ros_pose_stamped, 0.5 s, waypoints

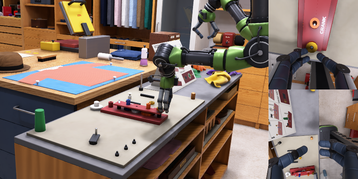R 363 -322 324, -5 0 -100, -100 -4 5, 25, tips 0 -22 129, 12 21 131, -12 21 131. L 356 163 73, -1 3 -100, 9 -100 -3, 19, tips 0 18 146, 12 -20 147, -12 -16 147. Base. Camera -113 1282 480, 47 -84 -27, -87 -50 5
right_pose: {position: {x: 0.3627, y: -0.3220, z: 0.3240}, orientation: {x: 0.719, y: -0.694, z: -0.018, w: 0.017}}
right_gripper: {position: 0.0251}
right_thumb: {thumb_x: 0.0000, thumb_y: -0.0216, thumb_z: 0.1294}
right_index: {index_x: 0.0115, index_y: 0.0206, index_z: 0.1308}
right_middle: {middle_x: -0.0115, middle_y: 0.0207, middle_z: 0.1309}
left_pose: {position: {x: 0.3559, y: 0.1631, z: 0.0729}, orientation: {x: -0.999, y: -0.046, z: 0.002, w: 0.013}}
left_gripper: {position: 0.0186}
left_thumb: {thumb_x: 0.0000, thumb_y: 0.0176, thumb_z: 0.1457}
left_index: {index_x: 0.0115, index_y: -0.0204, index_z: 0.1473}
left_middle: {middle_x: -0.0115, middle_y: -0.0157, middle_z: 0.1467}
base: {forward: 0.0000, left: 0.0000, turn_left: 0.000}

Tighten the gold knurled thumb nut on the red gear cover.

right_pose: {position: {x: 0.3625, y: -0.3207, z: 0.3243}, orientation: {x: 0.719, y: -0.694, z: -0.019, w: 0.017}}
right_gripper: {position: 0.0252}
right_thumb: {thumb_x: 0.0000, thumb_y: -0.0211, thumb_z: 0.1295}
right_index: {index_x: 0.0115, index_y: 0.0207, index_z: 0.1308}
right_middle: {middle_x: -0.0115, middle_y: 0.0201, middle_z: 0.1308}
left_pose: {position: {x: 0.3555, y: 0.1605, z: 0.0720}, orientation: {x: -0.945, y: 0.328, z: -0.003, w: 0.010}}
left_gripper: {position: 0.0088}
left_thumb: {thumb_x: 0.0000, thumb_y: 0.0176, thumb_z: 0.1456}
left_index: {index_x: 0.0115, index_y: -0.0080, index_z: 0.1443}
left_middle: {middle_x: -0.0115, middle_y: -0.0156, middle_z: 0.1464}
base: {forward: -0.0001, left: 0.0001, turn_left: 0.001}
